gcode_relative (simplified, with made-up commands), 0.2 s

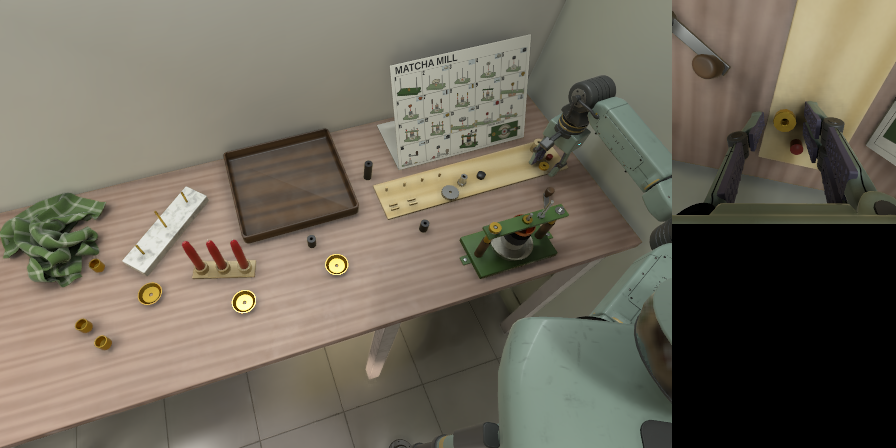R 826 -92 29, 0 -1 -100, 75 66 -1, 46. Base. Camera 30 364 941, 50 8 -86, 14 -99 -1

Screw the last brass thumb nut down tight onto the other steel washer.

G91 G1 X0.0 Y0.0 Z0.0 A0.0 B0.0 C0.0 S14.4
